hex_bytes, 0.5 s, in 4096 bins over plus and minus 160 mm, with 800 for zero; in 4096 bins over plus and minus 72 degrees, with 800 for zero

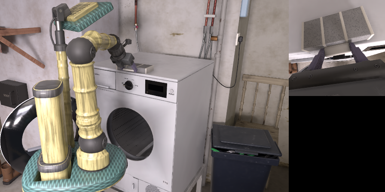R -78 315 1336, 32 71 62, 89 0 -46, 70. Camera 1499, 1 33 94, 100 -2 0

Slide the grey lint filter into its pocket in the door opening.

82C8007C4800800800716
